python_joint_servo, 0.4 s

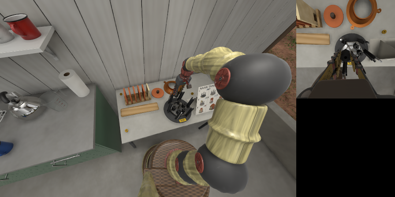R joints 5 2 29 97 1 51 -23, 538 -39 261, -1 2 -100, 30 -95 -2, 31. Torso joints 186. Base. Camera 45 192 924, 54 1 -84, 3 -100 0
arm.servo_j([0.085, 0.041, 0.514, 1.698, 0.019, 0.897, -0.405])
arm.gripper.move(0.031)
torso.move(0.186)
base.move(0.000, 0.000, 0.000)

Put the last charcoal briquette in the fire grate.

arm.servo_j([0.112, 0.141, 0.605, 1.694, 0.009, 0.708, -0.423])
arm.gripper.move(0.026)
